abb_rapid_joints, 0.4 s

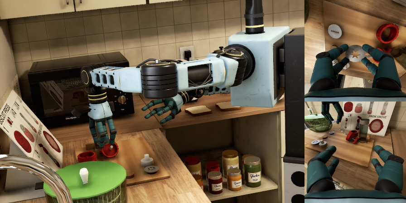R joints 31 40 -61 120 -141 23 -82, 442 67 108, 44 86 -26, 89 -46 0, 86, tips 19 -51 131, 19 51 131, -19 51 131, -19 -51 131. L joints 106 73 -107 99 -85 87 -9, 462 384 118, -1 0 -100, 82 -57 -1, 30, tips 19 23 130, 19 -23 131, -19 -23 131, -19 24 131. Torso joints 753. Base. Camera -326 1441 589, 47 -84 -26, -88 -46 -10
T_ROB_R: MoveAbsJ [31.2,39.8,-61.1,120.4,-141.0,23.1,-82.5], vmax, fine, tool0;
T_ROB_R: g_MoveTo 86.2;
T_ROB_R: Set_thumb [18.6,-51.3,131.0];
T_ROB_R: Set_index [18.6,51.1,131.2];
T_ROB_R: Set_middle [-18.6,51.0,131.3];
T_ROB_R: Set_ring [-18.6,-51.0,131.2];
T_ROB_L: MoveAbsJ [106.1,72.8,-107.5,99.4,-85.3,87.5,-8.7], vmax, fine, tool0;
T_ROB_L: g_MoveTo 30.2;
T_ROB_L: Set_thumb [19.0,23.3,130.1];
T_ROB_L: Set_index [18.6,-23.1,130.6];
T_ROB_L: Set_middle [-18.6,-22.6,130.6];
T_ROB_L: Set_ring [-18.6,23.6,130.5];
Set_torso [753.5];
Set_base [0.0,0.0,0.0];

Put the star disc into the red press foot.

T_ROB_R: MoveAbsJ [31.2,39.9,-61.1,120.5,-141.0,23.1,-82.5], vmax, fine, tool0;
T_ROB_R: g_MoveTo 86.5;
T_ROB_R: Set_thumb [18.6,-51.5,130.7];
T_ROB_R: Set_index [18.6,51.3,131.2];
T_ROB_R: Set_middle [-18.6,51.3,131.2];
T_ROB_R: Set_ring [-18.6,-51.3,131.2];
T_ROB_L: MoveAbsJ [99.6,50.3,-105.6,72.0,-81.8,84.0,-7.1], vmax, fine, tool0;
T_ROB_L: g_MoveTo 15.4;
T_ROB_L: Set_thumb [18.7,15.6,127.9];
T_ROB_L: Set_index [18.6,-9.1,126.6];
T_ROB_L: Set_middle [-18.6,-7.6,125.6];
T_ROB_L: Set_ring [-18.6,9.0,125.8];
Set_base [-0.1,0.0,0.0];
